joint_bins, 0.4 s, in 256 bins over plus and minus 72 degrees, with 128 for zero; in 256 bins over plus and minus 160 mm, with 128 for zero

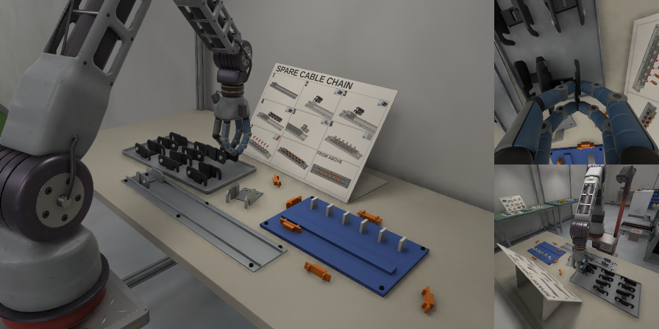R joints -18 34 98 0 49 24, 842 173 919, 0 -1 -100, 99 -11 0, 2, tips 18 -7 146, 18 10 147, -18 8 146, -18 -6 145. Torso joints 378. Base. Camera 154 -574 1341, 64 64 -42, 71 -70 3

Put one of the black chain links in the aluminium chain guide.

119 111 154 128 119 134 0 128 128 128 128 128 128 128 128 128 128 127 129 128 128 128 128
